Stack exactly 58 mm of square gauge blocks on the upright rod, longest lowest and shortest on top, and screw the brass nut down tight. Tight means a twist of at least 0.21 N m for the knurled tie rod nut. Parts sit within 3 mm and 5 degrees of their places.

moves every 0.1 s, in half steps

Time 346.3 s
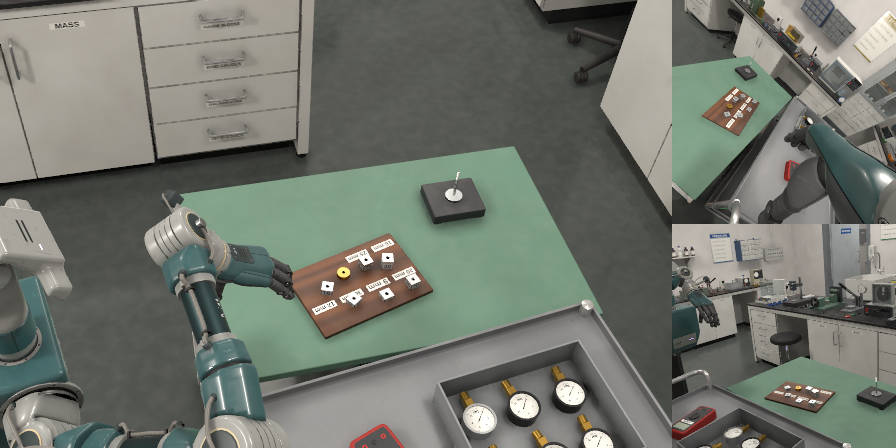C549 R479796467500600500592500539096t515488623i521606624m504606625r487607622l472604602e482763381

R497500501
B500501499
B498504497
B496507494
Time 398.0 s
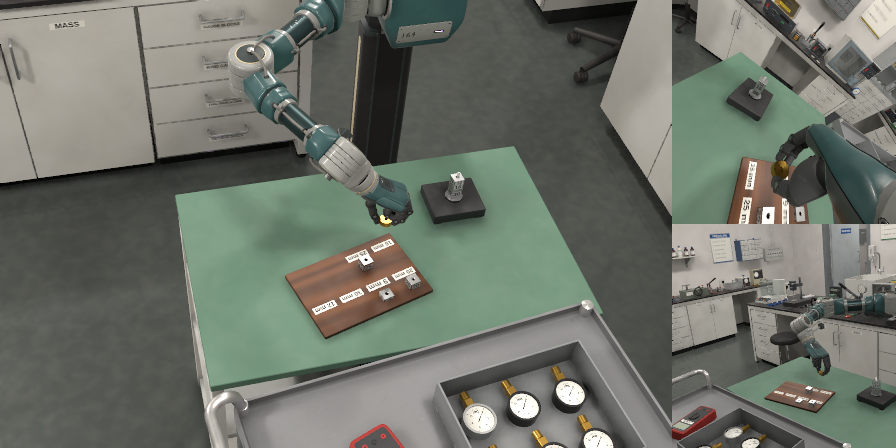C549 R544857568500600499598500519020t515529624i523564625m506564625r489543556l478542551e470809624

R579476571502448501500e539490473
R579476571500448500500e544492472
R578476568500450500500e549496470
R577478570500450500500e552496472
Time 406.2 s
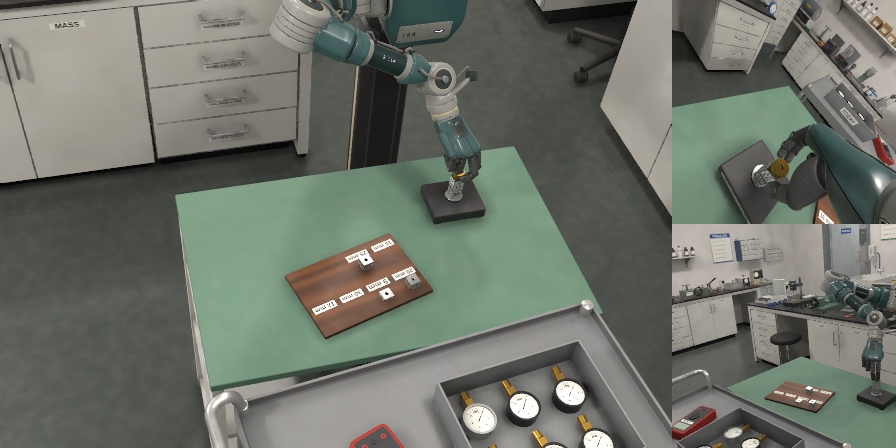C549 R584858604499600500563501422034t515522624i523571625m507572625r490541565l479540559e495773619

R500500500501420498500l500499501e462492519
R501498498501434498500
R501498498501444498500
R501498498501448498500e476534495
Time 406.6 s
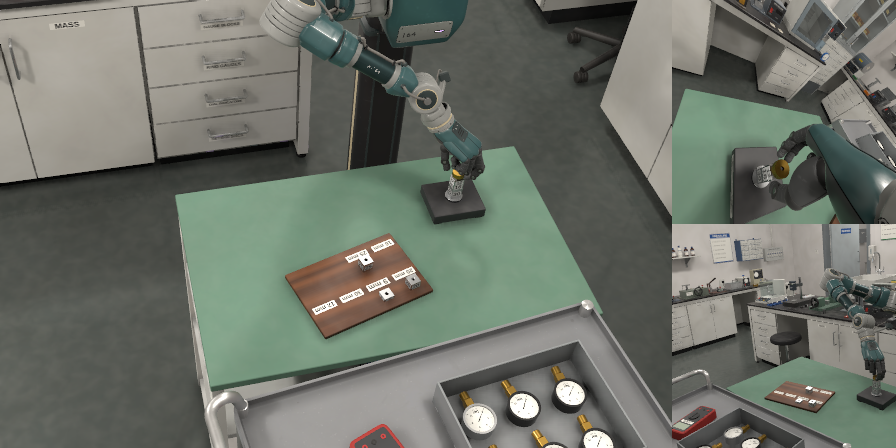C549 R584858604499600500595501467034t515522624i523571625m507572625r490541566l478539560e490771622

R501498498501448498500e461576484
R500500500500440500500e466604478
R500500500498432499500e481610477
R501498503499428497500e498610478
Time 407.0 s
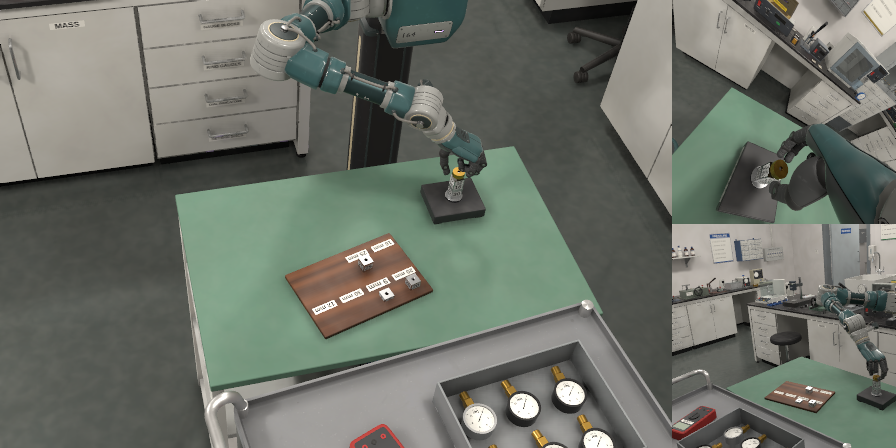C549 R584858603499600500599501512034t515522624i523571625m507572625r490541566l478539560e484790618

R502500501501416498500e526596474
R502500501500398500500
R502500501500388500500
R504500501500386500500e594520469
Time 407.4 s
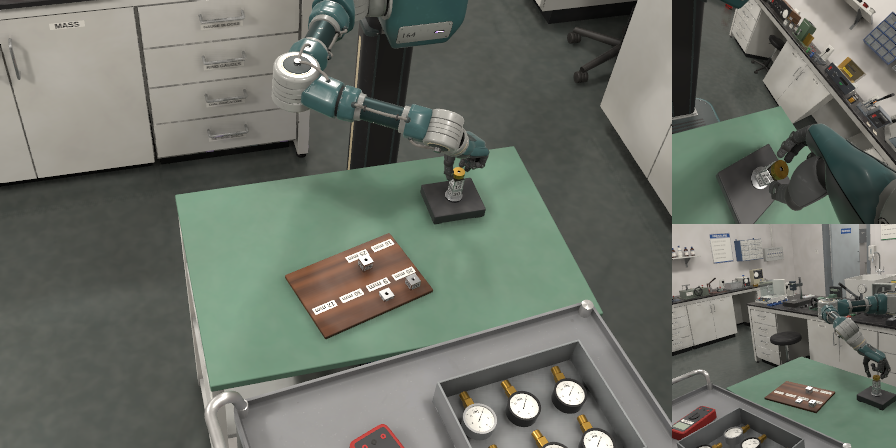C549 R583858603500600500565500576034t515522624i523571625m507572625r490541566l478539560e493805612

R504500501498386499500
R504500500498386499500e607490481
R504500501497386501500
R504500501497386503500e602478494
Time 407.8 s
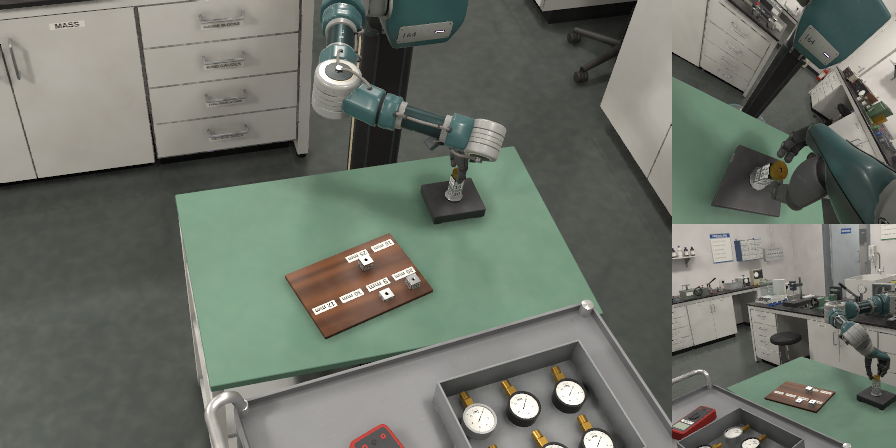C549 R584858603501600501499499600034t515522624i523571625m507572625r490541566l478539560e514805608

R504502501497386503500e596448502
R504500500497386501500e583442508
R502498501497400501500
R500498500495420502500e536482506
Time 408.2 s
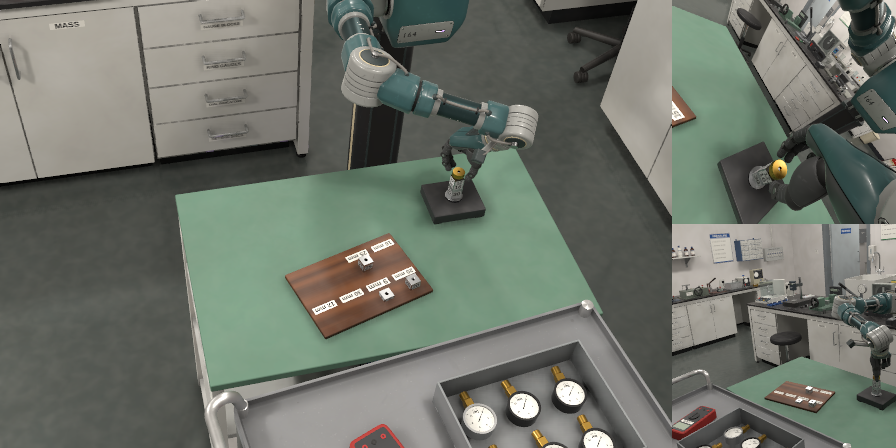C549 R584858603501600501423500564034t515522624i523571625m507572625r490541566l478539560e530797608

R500498500495452502500
R502498501497482501500
hold
hold
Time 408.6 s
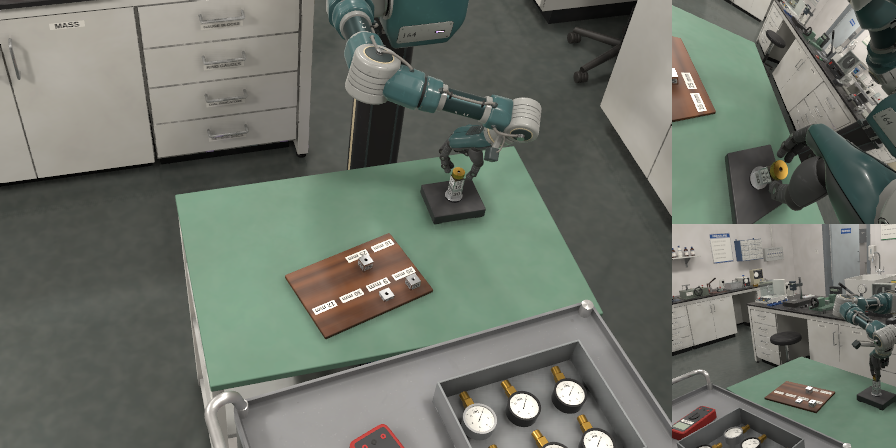C549 R584858602500600500415500552034t515522624i523571625m507572625r490541566l478539560e532795609

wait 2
Rt500505500i500497500m500495500
Ri500491500m500490500
R501500503500502500500t500505500i500490500m500495500
R501500503500504500500t500505500i500496500m500498500
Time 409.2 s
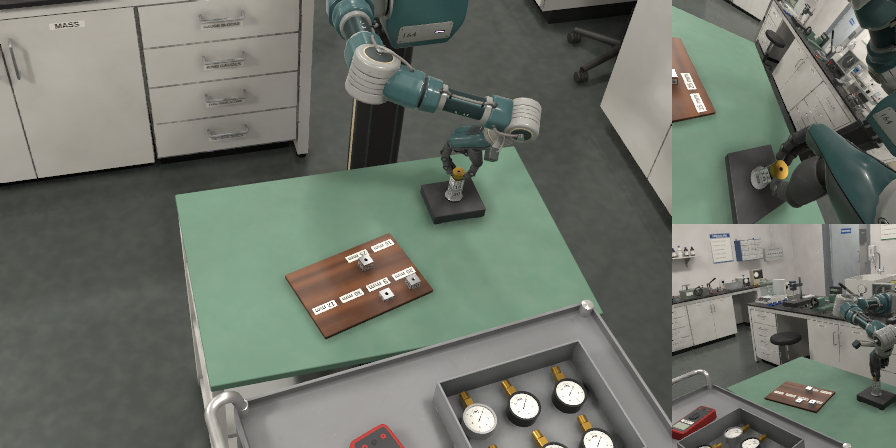C549 R584858603500600500415500553024t515527625i524565625m507566626r490541566l478539560e532795609

R502500501500506500500t500505500i500501500m500501499
R504500501500510500500t501507498i500497499m499495498l501500499
R501500503500526500500t502518494i499489497m499488496r500500498l501501498
R499500502500548500500t503522492i498485496m499485495r500500497l501501497e484504498
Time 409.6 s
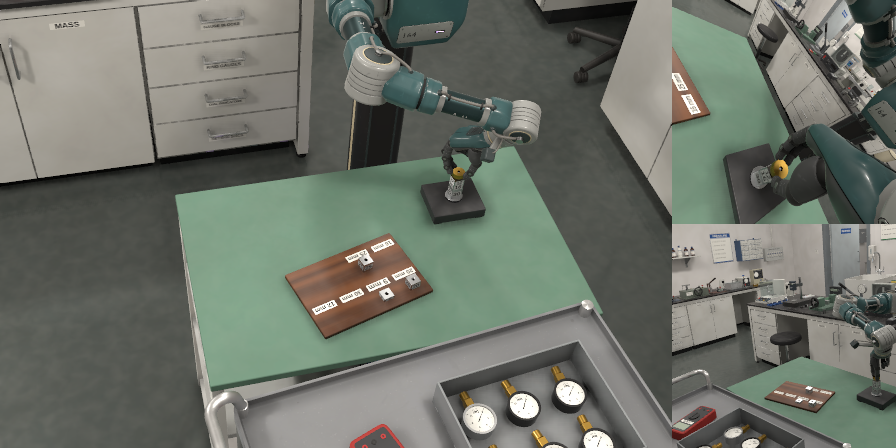C549 R585858602500600500418500558022t515529624i524565626m506566625r490541566l479539560e531796609

R499498502499580502500
R499498502499606502500t503524492i498486496m500487495r500500497l501500497e446510495
R499498502500620500500t504527490i497485495m500485494r500500497
R499498502500624500500t504530488i497483494m500484493l500500498e409500502
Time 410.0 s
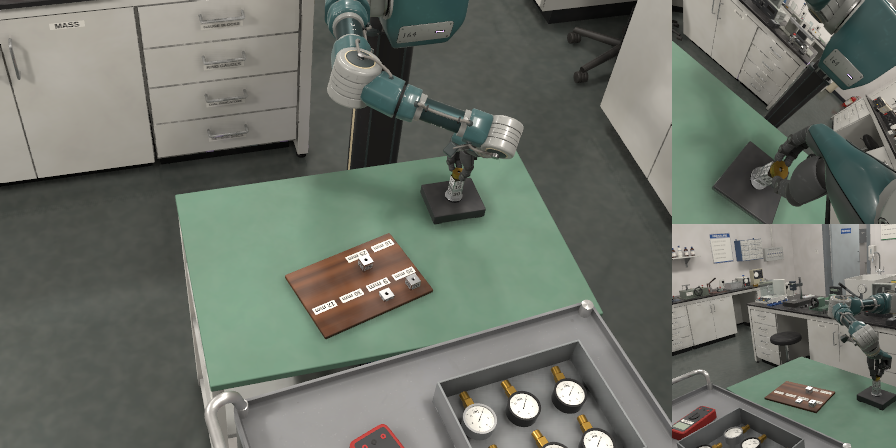C549 R584858603499600500479500598019t514530624i524563626m506564625r490541562l479539556e520798608

R499498502500624500500t505530487r500501497l500500498
R498498504500622500500t505529488i497484494l500500498e389492518
R498498504500622500500t505527489i497485494m499485493r500501497l500501498
R498498504498620499500t505526490i497486495m499486494r500501497l500501498e400470533
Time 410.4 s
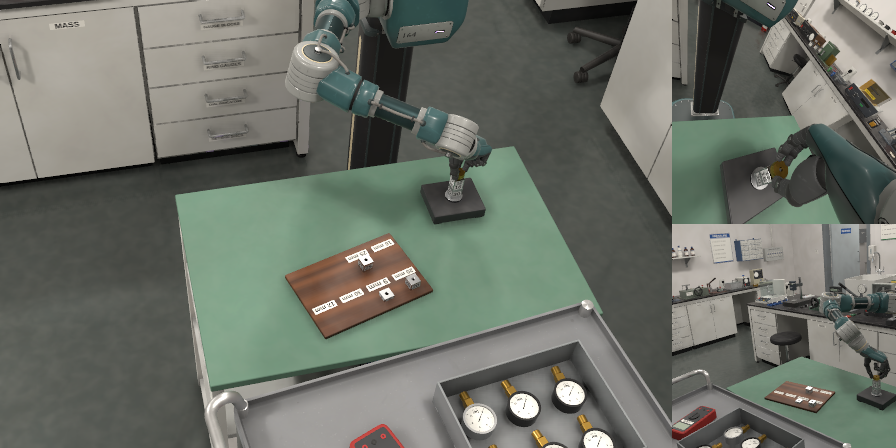C549 R584858603499600500563501577019t514530624i524563625m507564625r490541559l479540553e499796611

R498498504498612499500t505524491
R498498504498602499500t505523492m499487495r500501498l500501498e445444534
R500498504500586500500i498487495r500501499
R500498504499564497500l500501499e490436524
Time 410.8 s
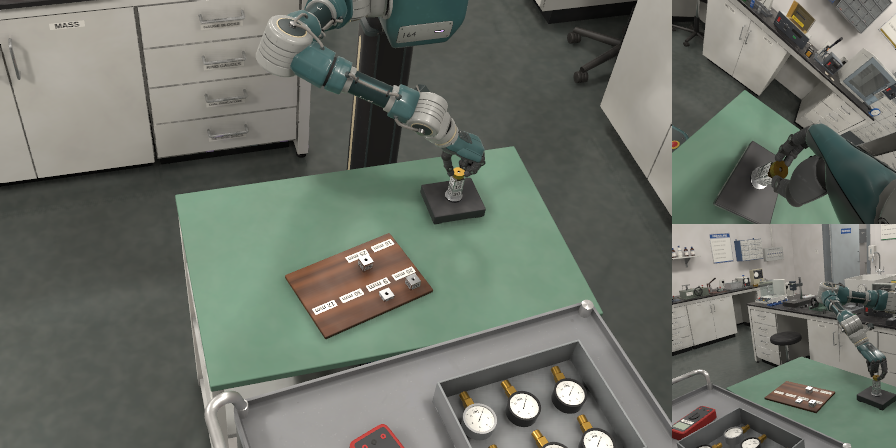C549 R584858603499600500598501521019t515530624i524563625m507565625r490542556l478541551e487785618

R498498504498548499500
R500500504499544502500
R502500505499544502500t504524491i497485495m499486494e549406524
R500500504497542501500t504526490m499486494
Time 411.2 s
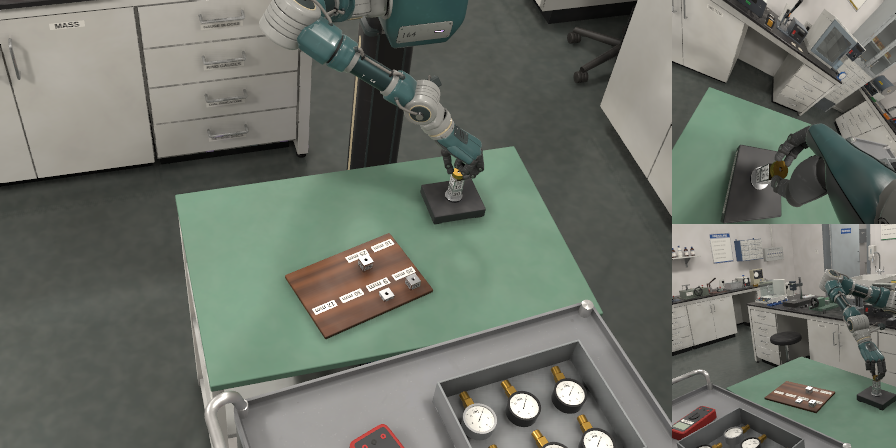C549 R584858603500600501599500483019t515530624i525563625m507564625r490543556l478542551e491769622

R499500504499538502500e576404535
R498500506501534503500t504525491e541452521
R500500506501532503500t504524491
R500500506500532500500t504526490e473536482
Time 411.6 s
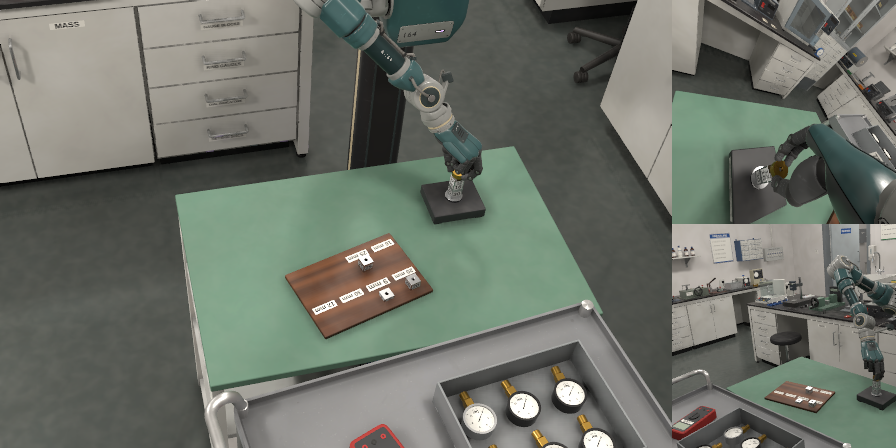C549 R584858603500600500589500455019t515530624i525563625m506564625r490543556l478542551e500757626

R500500506500532500500t504525490e466550478
R500500504500530500500e474548479
R500500504499530502500i496484494e486540481
R500500504499534502500
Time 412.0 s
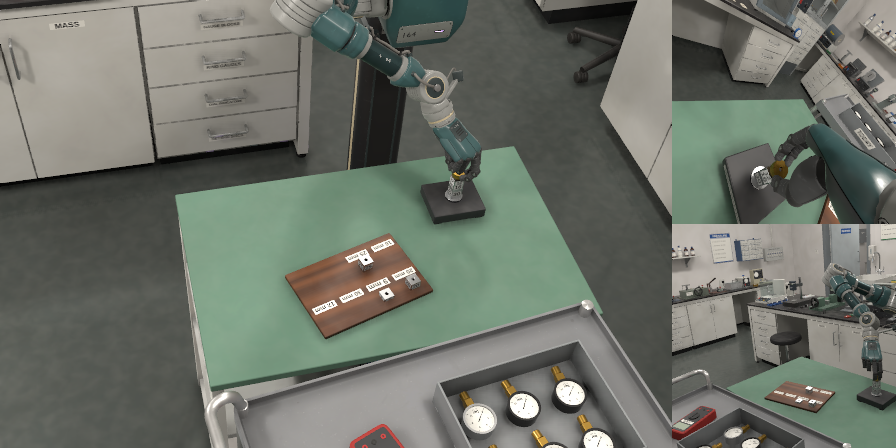C549 R584858603500600500577500437019t515530624i524563625m506564625r490543556l478542551e495766622

R502500505499556502500
R502500505499586502500t504527490i498483494m500485494e559502481
R502502505501606503500t503528489
R503502503501616503500e610492484
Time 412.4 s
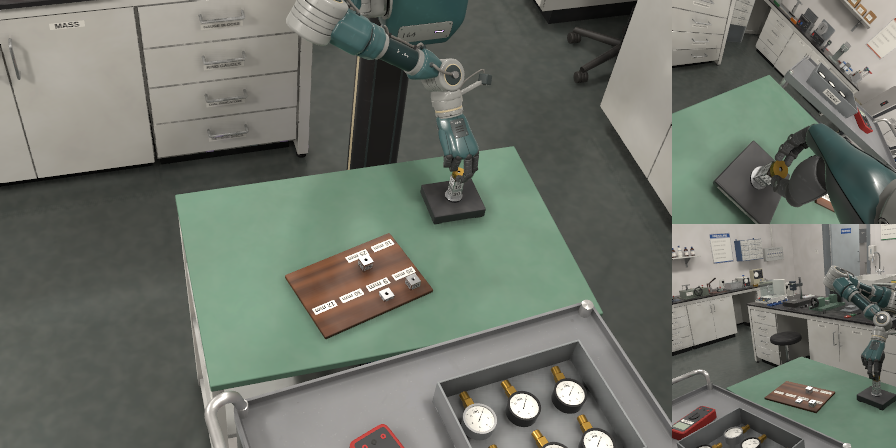C549 R584858603500600500531500405019t515530624i525563625m507564625r490543556l478542551e506768619

R503502503501622503500
R503500503499624502500t504526490i496485494m499486494
R503502503501622503500e587540481
R501502503501622503500t505524491i497486495m499487495
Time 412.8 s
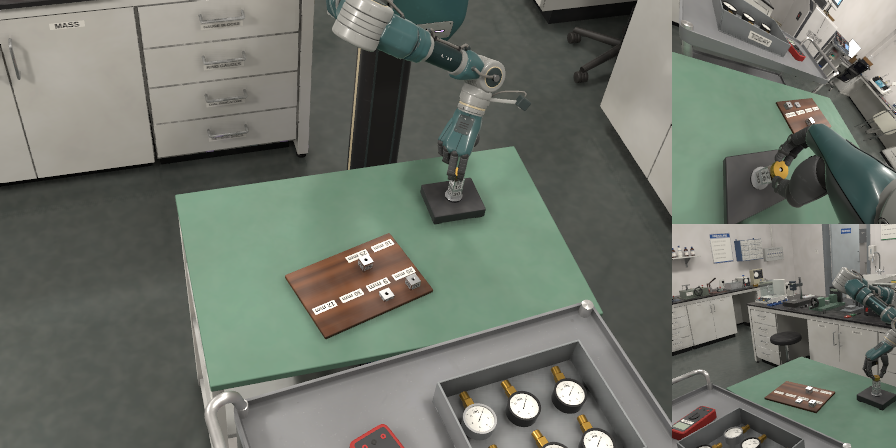C549 R585858603501600499446500416019t514530624i524562625m507564625r490543556l478542551e527770616

R501502503501618503500t506524491e563534493
R503500503501608503500t506526490e550524499
R502502505504598501500t506527490i497486495m499487495e552492515
R500504504504588501500e575440550
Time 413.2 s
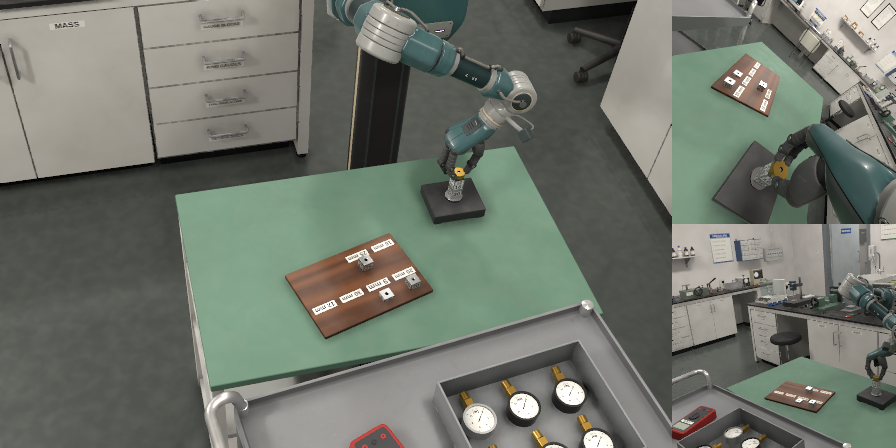C549 R584858603500600500402500479019t515529624i525562625m507564625r490543556l478542551e539774616

R501502503502574501500e588424570
R504500501500544500500e558456547
R504500502501516498500
hold
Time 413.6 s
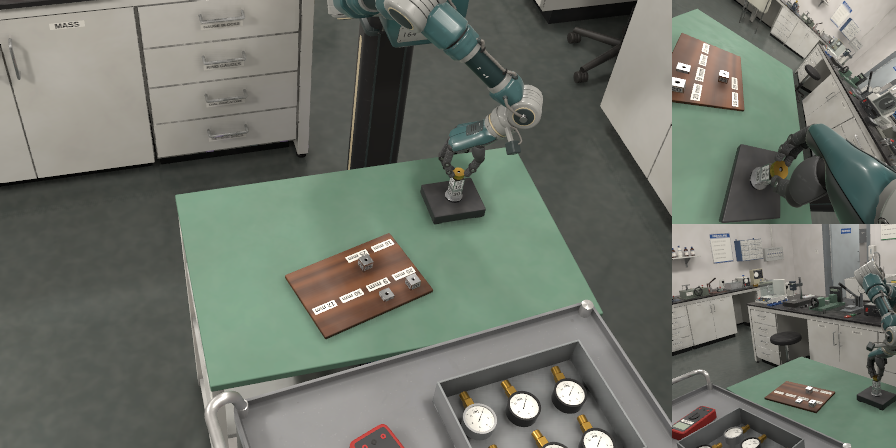C549 R585858603499600499401499514019t515530624i524563625m507564625r490543556l478542551e551763626

hold
Rt502514497i498492498m500493498
R501502503500502500500t501500500i500499500m500499500
Rt500499500i500501500m500501500
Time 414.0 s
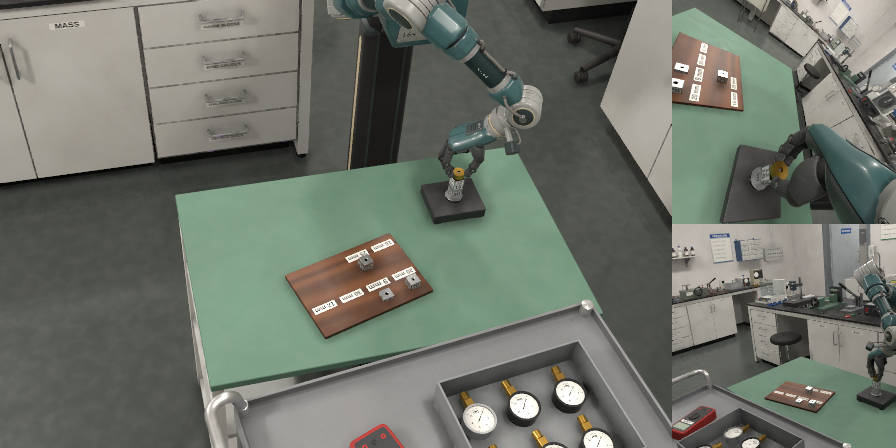C549 R584858603499600499401500515021t515528624i524563626m507564626r490543556l478542551e551763626

R503502503503496499500t501499500i500502500m500502500
R503502503503480499500t501499500i500502500m500502500e489506491
R502502505503462499500t501498500i500503500m500502500e473514481
R500500504500430500500t500495500i500506500m500506500r500500503l500499503e449526466
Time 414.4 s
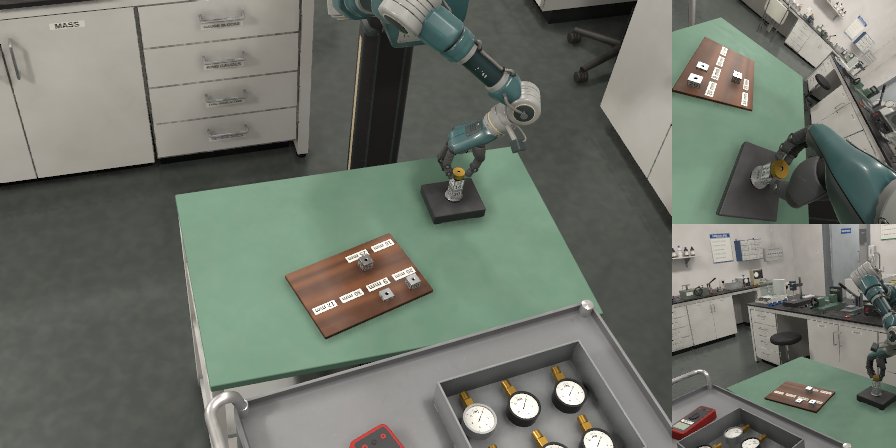C549 R585858603500600500400500495026t516526624i525567626m506568626r490543556l478542551e548764624

R500498504500402500500i499507499m500506499r500499504e432532460
R500498504501388498500i499504500m500504499r500498507l501498506e423532462
R500498504499386497500m500501500l501499504e416530468
R501500503499386497500m500499500r500500504l500500503
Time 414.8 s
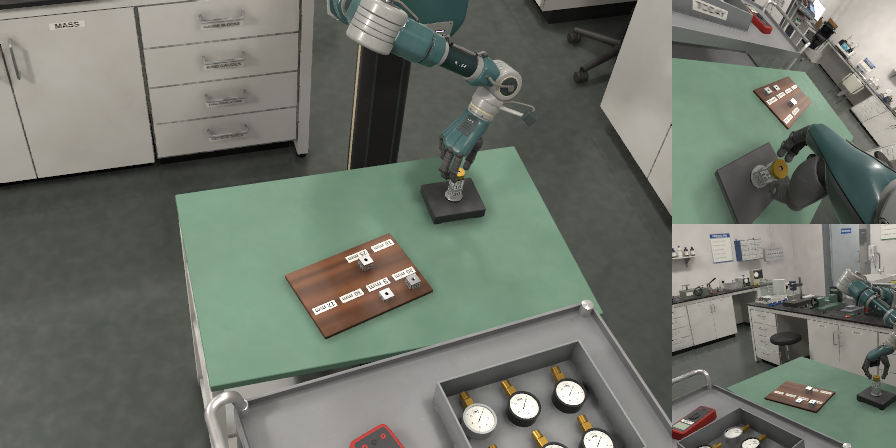C549 R585858603500600501435501424035t515522624i524572625m507572625r490541563l478540557e532770617

R501498503498386499500i500499500r500500502l500500502
R500498504498386499500r500500502
R500498504498386499500e395500505
R499500502501386498500r500500502l501500501
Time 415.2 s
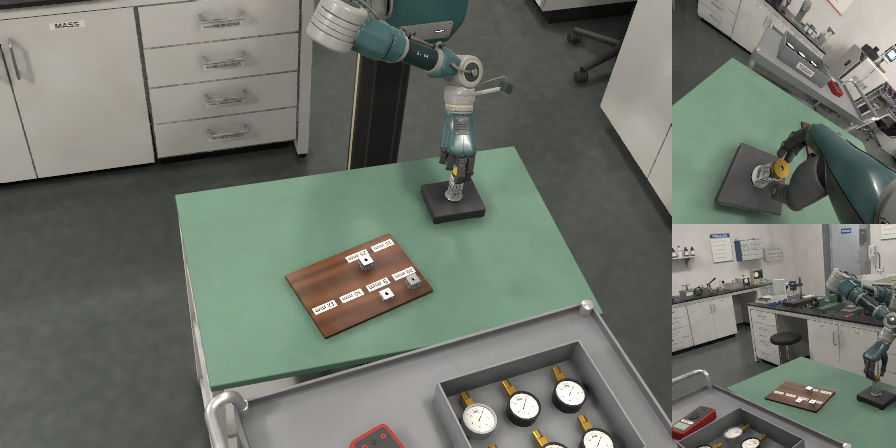C549 R585858604500600500503500400034t515522624i524571625m506572625r490541565l478540558e513770616

R497500501501388498500r500499501e389514518
R497500501499398497500
R499498502499410497500l500499501e433502522
R500500500500420500500
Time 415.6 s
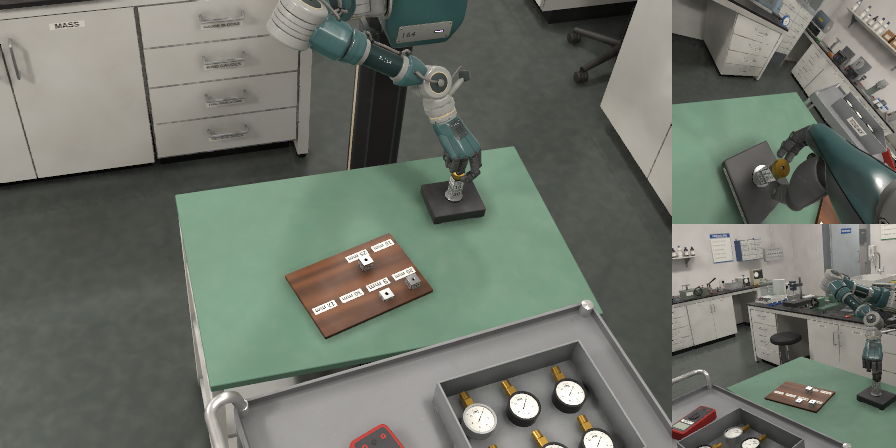C549 R584858604499600500576500435034t515522624i524571625m506572625r490540566l479539559e493772620

R501498498500434500500
R501498498501446498500
R501498498501452498500e485510500
R501498498501452498500e466554488
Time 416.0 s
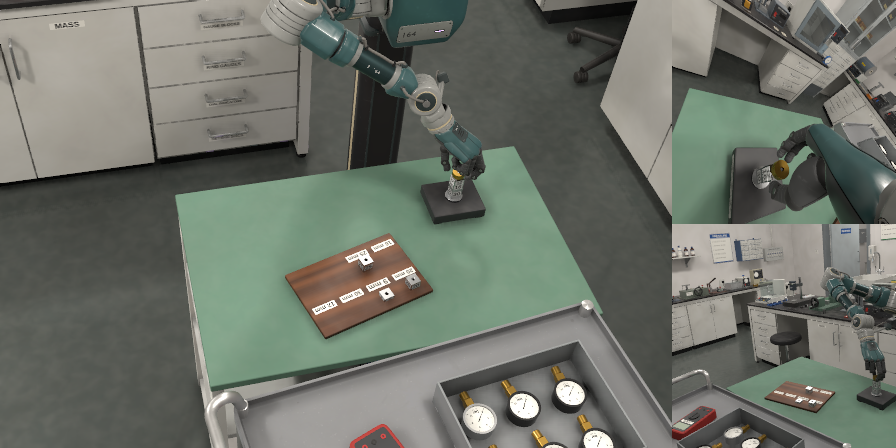C549 R584858604499600500595500470034t515522624i524571625m506572625r490540566l479539560e490770622

R500500500501446498500e456596480
R499500502500438500500e464614477
R501498503498434499500e481616477
R502498501498428499500e505614476
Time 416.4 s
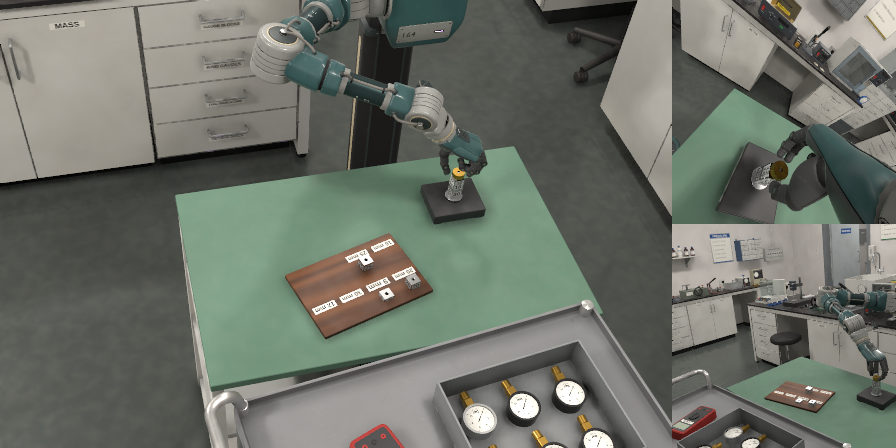C549 R584858603500600500599500515034t515522624i524571625m506572625r490540566l479539560e484792617

R500502500500410500500e530600473
R500502500500392500500
R503500499501386498500
R504500501500384500500e599516469
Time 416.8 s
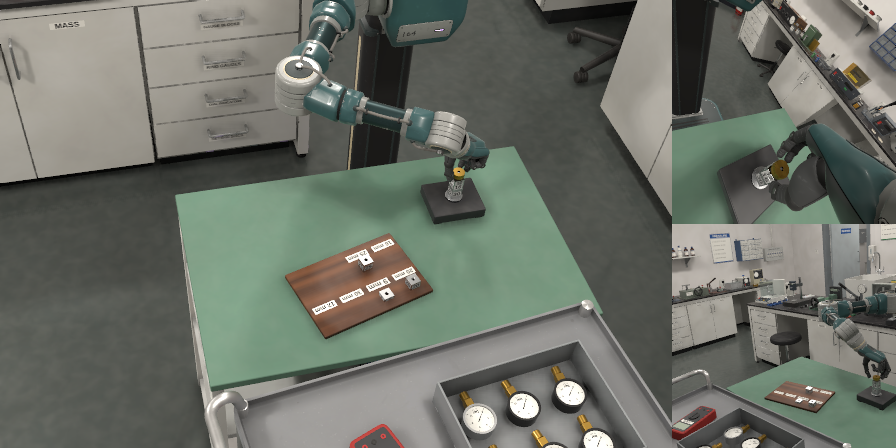C549 R583858603500600501561499579034t515522624i524571625m506572625r490540566l479539560e495807611

R504498501498384499500e606500474
R506498502497384501500
R504498501497384501500
R504500501497384501500
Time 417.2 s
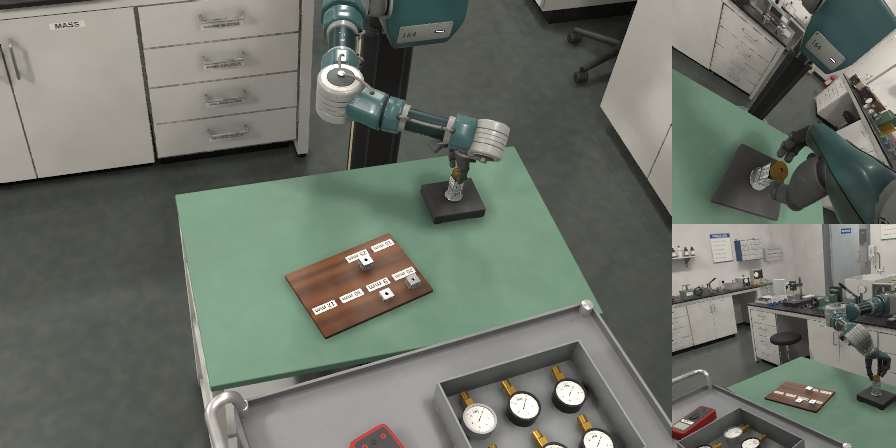C549 R584858603501600501480499598034t515522624i524571625m506572625r490540566l479539560e516808607

R504500500497384501500
R504500501497390503500
R504500501495408502500e561382514
R502498501496432500500
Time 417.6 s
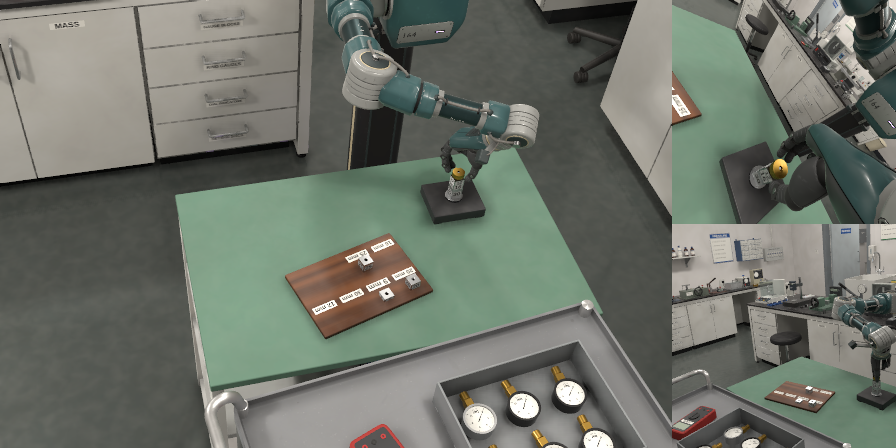C549 R585858603500600500420500560034t515522624i524571625m506572625r490540566l479539560e530798608

R500496500497464501500
hold
hold
hold
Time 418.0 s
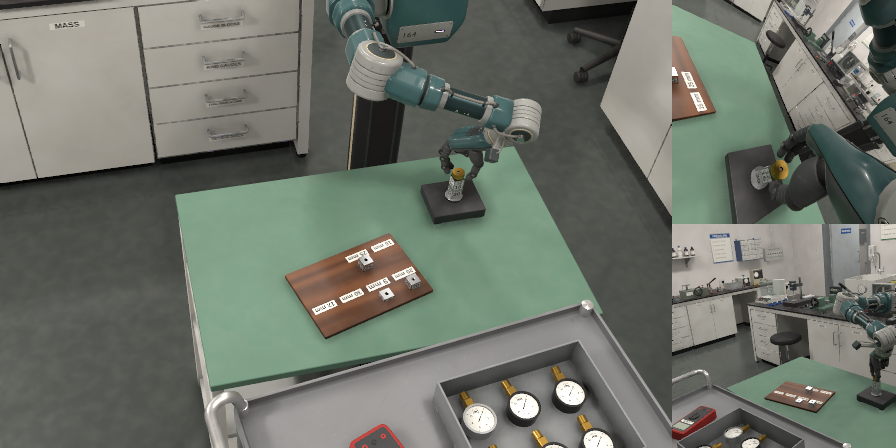C549 R584858603500600501414500552034t515522624i524571625m506572625r490540566l479539560e533793609

R501498503t500503500i500496500m500496500
R502498501500502500500t500509500i500490500m500491500
R500498500t500504500i500498500m500498500
R501498503500504500500t501515497i499493498m500494498r500501498l500501498
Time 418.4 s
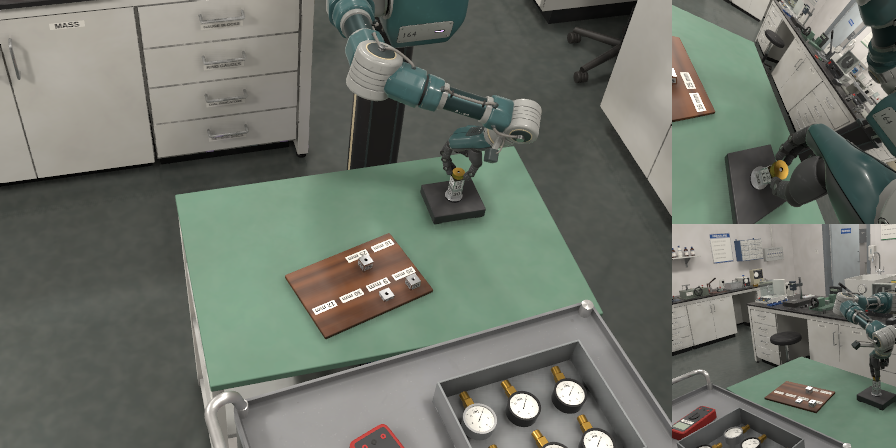C549 R584858602500600501415500553024t515527624i524566626m506567625r490540566l479539560e533793609

R501498503498506499500t502524492i498490496m499490495r500500497l501500497
R501500503497510501500t503531487i498485494m499485493
R499498502499526502500t502521492i499489497m499489496r500500497l501501497
R499498502500548500500t502520493r500500497l501501497e486508497
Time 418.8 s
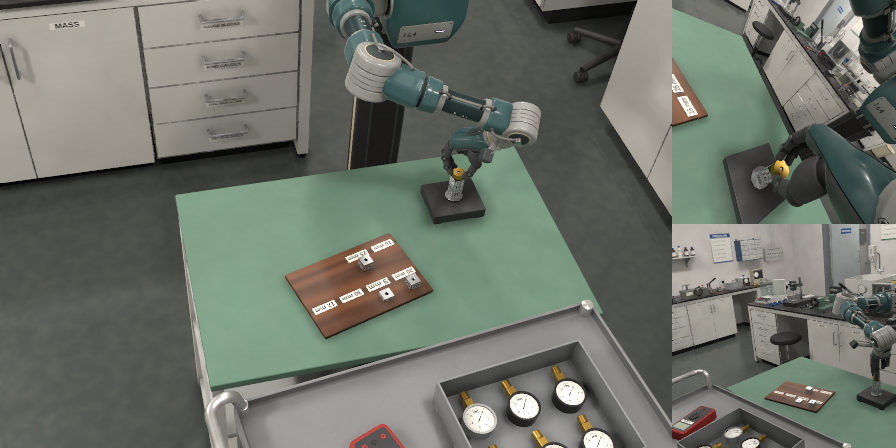C549 R584858602500600500421500561019t515531624i524564624m506566624r490540563l479539557e532794609

R499498502500580500500t503523492i498488497m500488496e467510495
R498498504500608500500t503520493i498489497m500489496r500500497l500500498e444508495
R498498504500620500500t503524491i498488496m500488495l500500498
R499498504500622500500t504527489i498486495m500486494r500501497l500500498e409500502
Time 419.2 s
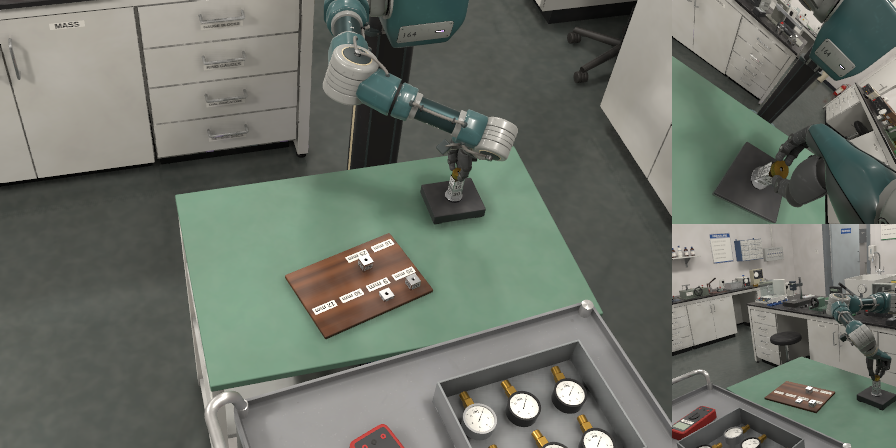C549 R584858602499600500491500600019t514531624i524564625m506565625r491540559l479540553e521795608

R499498504500622500500t504530488i498485495m500485494l500501498
R499498504500622500500e392492517
R499498504500622500500m499485494r499501499e393482526
R498498504498620499500r499501499l500501499e402466534
